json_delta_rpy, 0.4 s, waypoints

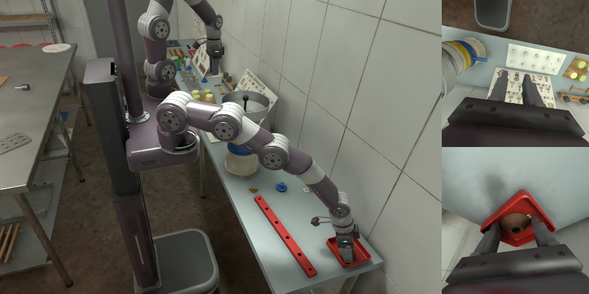R 568 -512 820, 29 -18 -94, 53 85 0, 66. L 325 320 1190, 0 0 -100, 0 100 0, 32. Base. Camera -42 -945 1688, 25 77 -58, 95 -30 1

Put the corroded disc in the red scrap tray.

{"right": {"position": {"x": 0.2, "y": 0.1, "z": 23.7}, "rotation": {"roll": 0.1, "pitch": 0.0, "yaw": 0.0}}, "left": {"position": {"x": -0.1, "y": -0.1, "z": 0.1}}, "base": {"forward": -0.1, "left": 0.0, "turn_left": 0.0}}
